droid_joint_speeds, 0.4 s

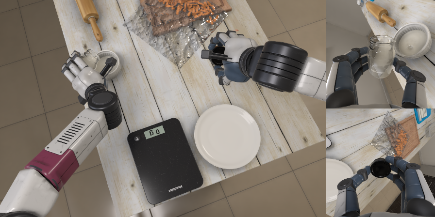R joints 139 46 87 101 86 83 -103, 677 -218 225, 59 3 -81, 76 -38 54, 43, tips 0 -31 144, 23 20 146, 0 30 146, -23 19 146. L joints 139 11 45 82 59 50 -53, 841 126 95, 85 16 -51, -38 -50 -78, 52, tips 0 35 144, 23 -35 146, 0 -34 146, -23 -33 146. Torso joints 119. Camera 407 28 830, 30 -10 -95, -35 -94 -1

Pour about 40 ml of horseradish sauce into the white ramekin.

[0.00, 0.00, 0.00, 0.00, 0.00, 0.00, 0.00, 0.78, 0.000, 0.000, 0.000, 0.000, 0.000, 0.000, 0.000, 0.000, 0.000, 0.000, 0.000, 0.000, -0.04, 0.12, 0.06, 0.09, -0.22, -0.09, 0.34, 0.71, 0.000, 0.000, 0.000, 0.000, 0.000, 0.000, 0.000, 0.000, 0.000, 0.000, 0.000, 0.000, 0.000]
